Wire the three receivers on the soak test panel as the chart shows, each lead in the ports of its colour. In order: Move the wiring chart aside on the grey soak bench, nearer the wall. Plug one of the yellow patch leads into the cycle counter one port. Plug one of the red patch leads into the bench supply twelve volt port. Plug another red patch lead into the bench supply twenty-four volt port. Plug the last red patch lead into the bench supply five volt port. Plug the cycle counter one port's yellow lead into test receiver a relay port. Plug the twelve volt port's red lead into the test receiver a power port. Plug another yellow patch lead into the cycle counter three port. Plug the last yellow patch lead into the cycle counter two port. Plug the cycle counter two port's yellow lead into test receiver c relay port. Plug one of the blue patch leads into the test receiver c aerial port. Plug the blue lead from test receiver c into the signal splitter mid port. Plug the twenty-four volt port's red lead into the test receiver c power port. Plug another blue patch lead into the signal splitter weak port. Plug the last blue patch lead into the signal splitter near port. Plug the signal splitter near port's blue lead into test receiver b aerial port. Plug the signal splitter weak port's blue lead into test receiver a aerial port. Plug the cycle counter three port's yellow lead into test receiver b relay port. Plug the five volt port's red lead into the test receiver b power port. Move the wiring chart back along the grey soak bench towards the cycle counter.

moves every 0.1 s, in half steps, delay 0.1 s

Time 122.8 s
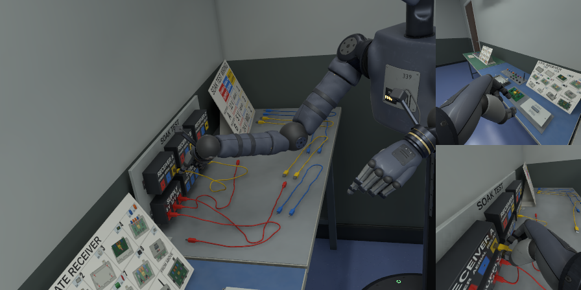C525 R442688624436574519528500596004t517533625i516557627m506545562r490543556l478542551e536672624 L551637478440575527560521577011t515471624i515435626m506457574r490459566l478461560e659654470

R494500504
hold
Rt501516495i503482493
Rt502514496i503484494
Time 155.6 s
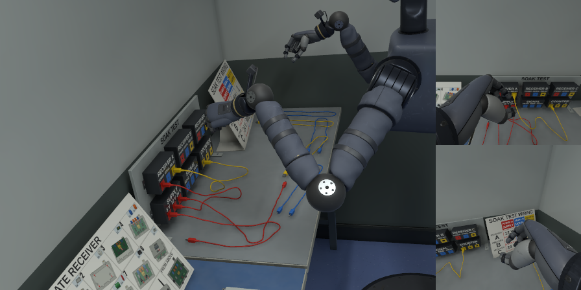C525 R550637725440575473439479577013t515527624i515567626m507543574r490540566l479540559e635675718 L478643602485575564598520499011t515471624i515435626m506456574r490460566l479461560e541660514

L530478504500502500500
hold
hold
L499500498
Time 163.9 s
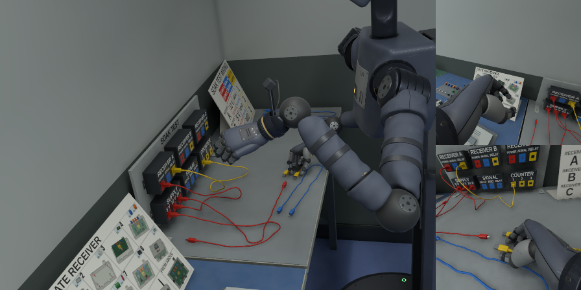C525 R540729664468574441411499546010t516529625i515565626m507543574r490540566l479540559e655676682 L483636538459575552589521540011t515471624i515435626m506456574r490460566l479461560e573658483

Rt499505499i501492499
Rt498506499i500491499
Rt498506499i500492499
Rt499505499i501493498
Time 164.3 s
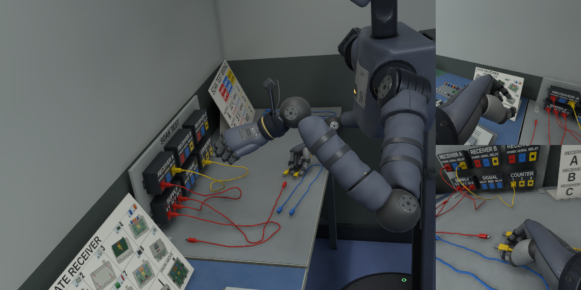C525 R540729664468574441411499546004t517532625i516559627m507543574r490540566l479540559e655676681 L483636538459575552589521540011t515471624i515435626m506456574r490460566l479461560e573658483

Rt500515495i502485494m500500497r500500498l500500498
Rt501523491i504477489r500500497
Rt501525490i504476489m500500497r500500497l501500497
Rt501525490i504475488m500500497r500500497
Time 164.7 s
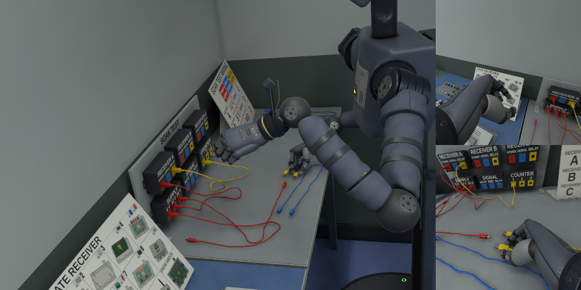C525 R540729664468574441411499546002t517534624i516558626m507543572r490540564l479540558e655676681 L483636538459575552589521540011t515471624i515435626m506456574r490460566l479461560e573658483

Ri504475489m500500497r500500497l501500498
Rt500524491m500500497r500500497l500500498
hold
Rm500500497r500501497l500500498
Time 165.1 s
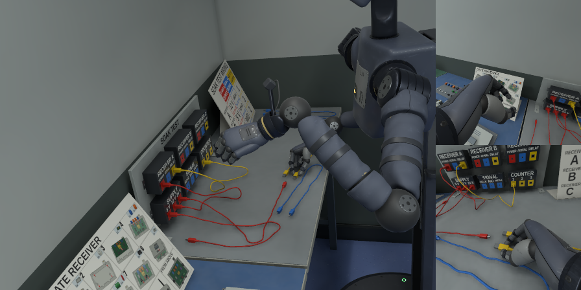C525 R540729663468574441411499546001t517534624i516558626m507544568r490540560l479540555e655676681 L483636538459575552589521540011t515471624i515435626m506456574r490460566l479461560e573658483

R505498502
R506482504t502524491m500500497r500501498l500501498
R505452511496494502500
R505420515491484504500t501517494i503481492m500501498r500501498l500501498
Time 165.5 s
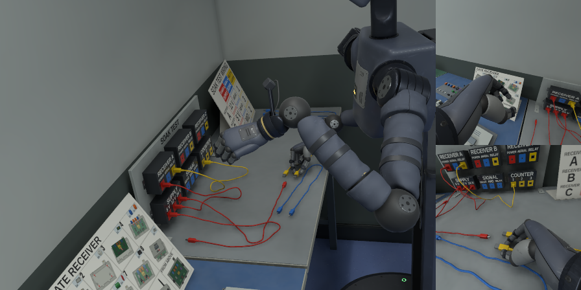C525 R540726664469574440411500546002t516534624i516558626m507544565r490541558l479540553e655676681 L483637538459575552589521540011t515471624i515435626m506456574r490460566l479461560e573658483

R505402520487482506500t501511497i502487496m500501498
R499398525484488508500t501512496i503486495r499501499l500501499
R481412534484500508500t501515495i503483494r499501499
R455440544486516507500t501518494i503481493r499502499
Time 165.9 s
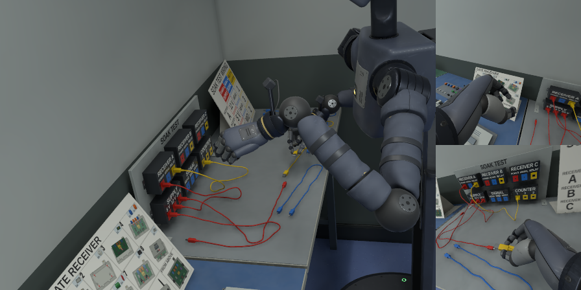C525 R541706669472567431407499537003t516533624i516558626m507545563r490542556l478541551e656665700 L483636538459575552589521540011t515471624i515435626m506456574r490460566l479461560e573658483

R435468550487530506500t501516495i502483494
R427494551491536504500t501512496i502487495
R427504547495538503500t501513496i502486495
R433506540497538504500t502515495i503484494
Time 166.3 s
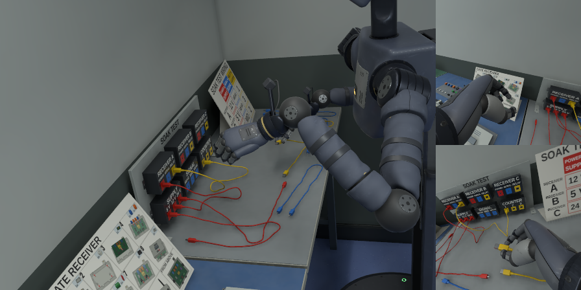C525 R529700678457560433415499553003t516534624i516558626m507545563r490543556l478542551e650673697 L483636538459575552589521540011t515471624i515435626m506456574r490460566l479461560e573658483

R439504534499538503500t502518494i503481493
R444502532502540499500t502521493i504479492e440560427
R447500528503540496500t502523491i504477490e438546446
R449500527503538496500t503525490i504475488e437538453
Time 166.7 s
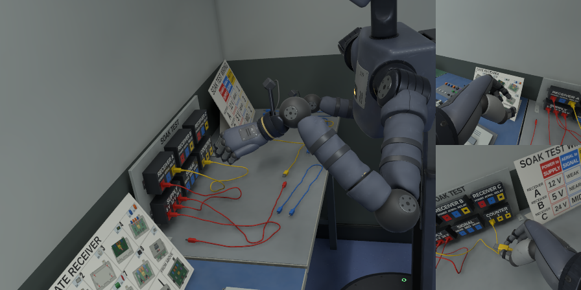C525 R513701687438559449436499577002t516534624i520558626m507545563r490543556l478542551e638689680 L483637538459575552589521540011t515471624i515435626m506456574r490460566l479461560e573658483

R452500526503538496500e434534457
R453502523504538494500e434528461
R455502522504538494500t505524490e432524466
R457504521504538494500e431520474
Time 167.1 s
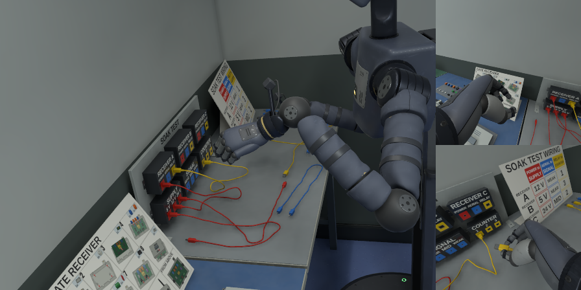C525 R502701693428562468460500592002t516534624i516558626m507545563r490543556l478542551e624696672 L483636538459575552589521540011t515471624i515435626m506456574r490460566l479461560e573658483

R460506522504538494500t504521492i504479491e429516483
R459506520503538492500t503523491i504477490e428512493
R459506520503536492500t502521492i504479491e426508503
R461508519500536491500t501519493i503481492e425504510
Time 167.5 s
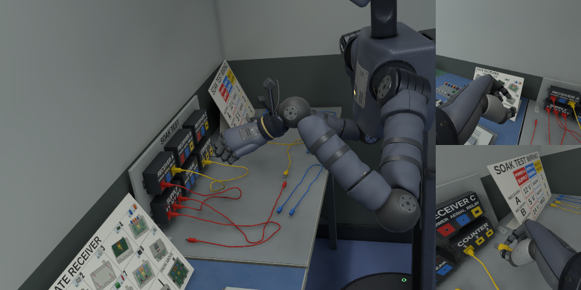C525 R493702698426566490487500599002t517534624i517558626m507545563r490543556l478542551e609700668 L483636538459575552589521540011t515471624i515435626m506456574r490460566l479461560e573658483

R461512519500538491500t501512497i501488496e423500516
R461512517500538491500e421494521
R461514517500536491500e420490524
R463518516498536492500t501512496e420486524
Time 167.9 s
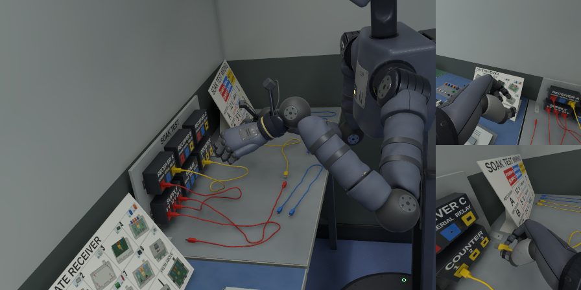C525 R485705703430571510514500599003t517533625i516558626m507545563r490543556l478542551e593700671 L483636538459575552589521540011t515471624i515435626m506456574r490460566l479461560e573658483

R462524514498532492500e427484525
R461530512497522495500t501513496i502486495e441482525
R464534513498510496500t501512496i502487495e458484527
R470536511t501513496i502486495e473486531
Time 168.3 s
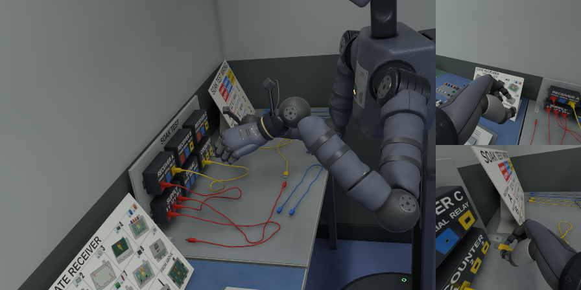C525 R477711707437574523534500594003t517533625i516558626m507545563r490543556l478542551e578696676 L483637538459575552589521540011t515471624i515435626m506456574r490460566l479461560e573658483

R478530509t501516495i502484494e481488525
R485520505500500500500t502518494i503482493e488492512
R492512502t501516495i503484494
Rt501512497i502488496
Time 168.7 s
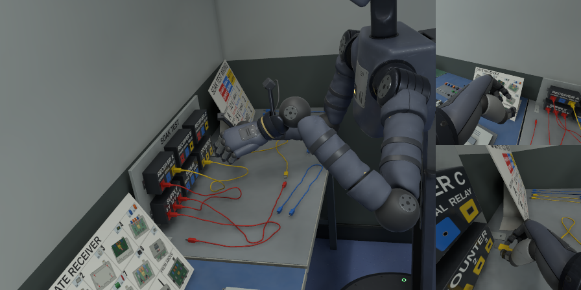C525 R472717708437574523534500594003t517533625i516558626m507545563r490543556l478542551e573694681 L483636538459575552589521540011t515471624i515435626m506456574r490460566l479461560e573658483

hold
Rt501512496
hold
hold
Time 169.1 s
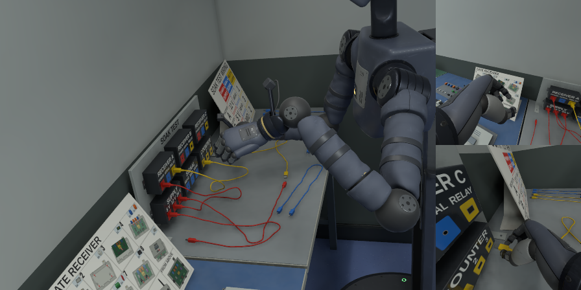C525 R472717708437574523534500594003t517533625i516558626m507545563r490543556l478542551e573694681 L483636538459575552589521540011t515471624i515435626m506456574r490460566l479461560e573658483

R489498501
R481498503
R483500502
R488500504
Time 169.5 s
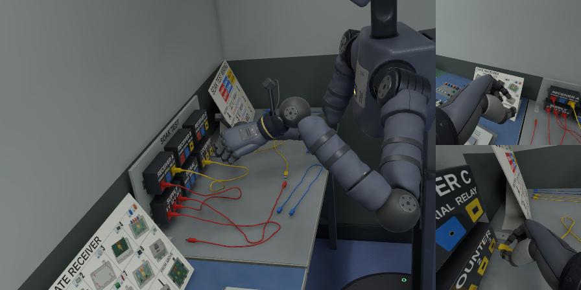C525 R470717709437574523534500594003t517533624i516558626m507545563r490543556l478542551e571693681 L483636538459575552589521540011t515471624i515435626m506456574r490460566l479461560e573658483

R492498502
R495498503
R495500503
R495500503
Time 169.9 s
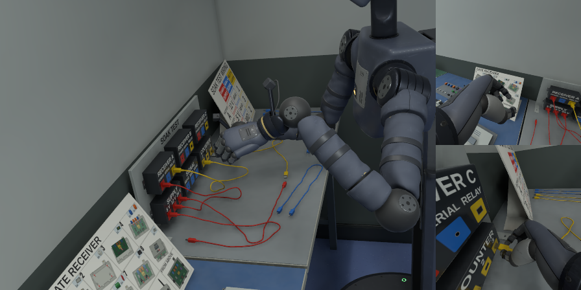C525 R468717709437574523534500594003t517533624i516558626m507545563r490543556l478542551e569693680 L483636538459575552589521540011t515471624i515435626m506456574r490460566l479461560e573658483

R494500501t501513496i502486495
Rt502516495i503484494
Rt502518494i503481493
Rt503520493i504479492
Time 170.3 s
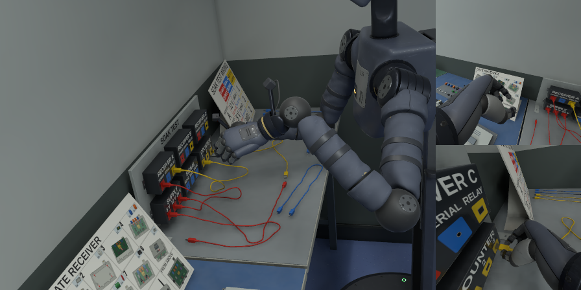C525 R468717709437574523534500594003t516534624i516558626m507545563r490543556l478542551e569692680 L483636538459575552589521540011t515471624i515435626m506456574r490460566l479461560e573658483

Rt503526490i505474488
R496502502498498501500t504530487i505469484
R495502503498494501500i503468483
R493502504
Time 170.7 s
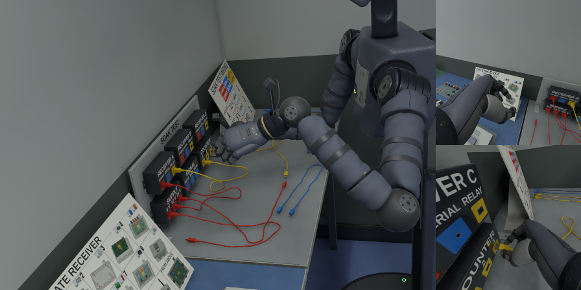C525 R468717710437574522533500594002t516535624i517558626m507545563r490543556l478542551e569692681 L483636538459575552589521540011t515471624i515435626m506456574r490460566l479461560e573658483

R490500503498500501500t506530487
R487500502498502501500
R487502502498504501500
R487502502498506501500
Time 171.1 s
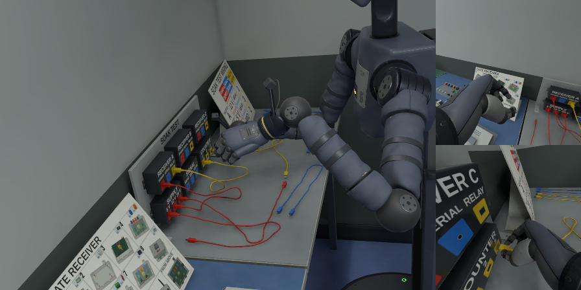C525 R467717710437575521533501594002t515534624i516558626m507545563r490543556l478542551e568692681 L484636538459575552589521540011t515471624i515435626m506456574r490460566l479461560e573658483

R486502503
R484502503
R485502505499498503500
R483502502499502503500e485494505
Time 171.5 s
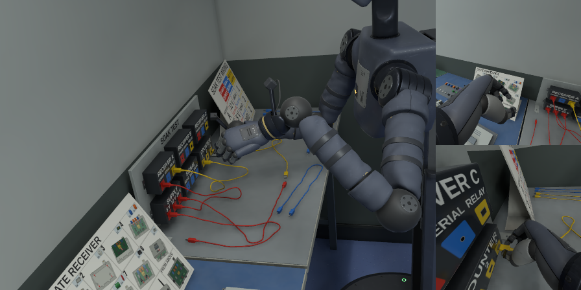C525 R466717710437575523536502593001t514535624i516558626m507545563r490543556l478542551e566691680 L484636538459575552589521540011t515471624i515435626m506456574r490460566l479461560e573658483

R482502500500510500500e474488502
R482504500500512500500t509530486i506469484e472488494
R482506500e481492494
R487506504500494500500
